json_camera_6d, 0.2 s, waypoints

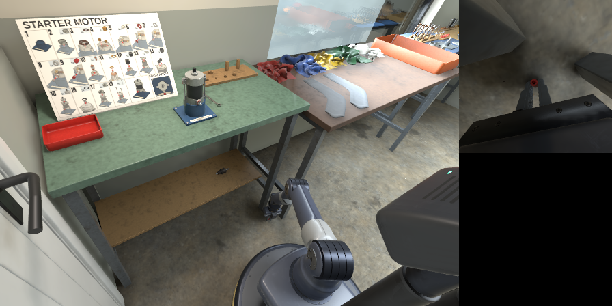R 259 433 1526, -9 72 69, 97 -9 23, 13. Base. Camera 1353, 9 -72 -69
{"arm": {"position": [0.259, 0.433, 1.526], "rotation": [-0.231, -0.686, 0.690, 0.969, -0.095, 0.230], "gripper": 0.013}, "base": [0.000, 0.000, 0.000]}

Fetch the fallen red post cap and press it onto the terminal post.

{"arm": {"position": [0.259, 0.433, 1.526], "rotation": [-0.231, -0.686, 0.690, 0.969, -0.095, 0.230], "gripper": 0.008}, "base": [0.000, 0.000, 0.000]}
